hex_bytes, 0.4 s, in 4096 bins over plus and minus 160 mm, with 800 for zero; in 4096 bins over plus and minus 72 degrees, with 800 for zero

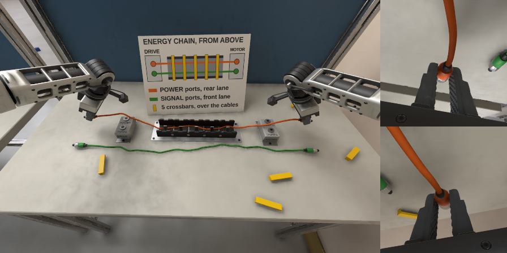R 421 424 393, 54 84 -2, 2 0 100, 16. L -370 423 411, -54 84 1, -2 0 -100, 16. Base. Head 0 50. Camera 493, 0 77 64, 100 0 0

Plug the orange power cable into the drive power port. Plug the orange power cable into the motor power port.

8B07FA76F7FC9C0811FFF8AE80576E8139BB7DDFFF800800800800800
